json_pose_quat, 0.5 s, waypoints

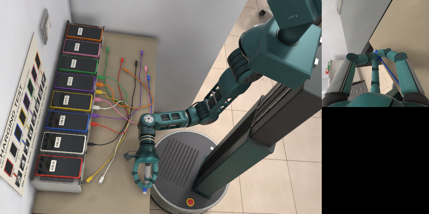R 205 405 46, -38 76 -53, 24 -48 -85, 6, tips 0 -3 146, 13 8 152, -13 8 151. Base. Camera 205 733 1228, 7 -49 -87, -89 -41 17
{"arm": {"position": [0.205, 0.405, 0.046], "rotation": [0.470, -0.852, -0.203, 0.112], "gripper": 0.006, "thumb": [0.000, -0.003, 0.146], "index": [0.013, 0.008, 0.152], "middle": [-0.013, 0.008, 0.151]}, "base": [0.000, 0.000, 0.000]}

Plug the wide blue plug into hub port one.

{"arm": {"position": [0.282, 0.383, 0.077], "rotation": [0.515, -0.856, 0.036, -0.028], "gripper": 0.001, "index": [-0.003, -0.002, 0.142], "middle": [0.003, -0.002, 0.142]}}
